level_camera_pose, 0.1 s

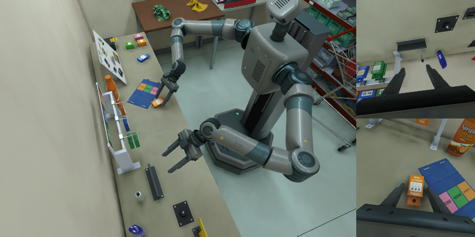R -127 1065 907, -49 80 -33, -56 0 83, 76. L -48 866 377, -66 71 -25, 35 0 -94, 72. Base. Camera 1093, 0 81 58, 100 0 0
R468766477451580467444500583076 L488717344434571475535500406072 B500500500

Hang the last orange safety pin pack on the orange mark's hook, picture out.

R468768477451580466444500583076 L488716344
